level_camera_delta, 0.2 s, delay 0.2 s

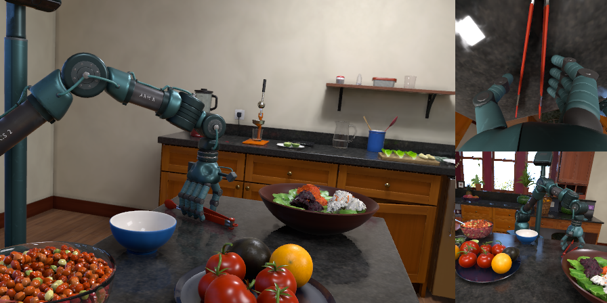R -45 347 1174, -1 100 0, -63 0 -78, 67, tips 0 -43 145, 35 41 147, 12 41 146, -12 42 146, -35 41 147. Camera 371, 1 14 99, 100 -8 0

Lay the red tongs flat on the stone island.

R500482500500500500499t500500500i500500500m500500500l500500500
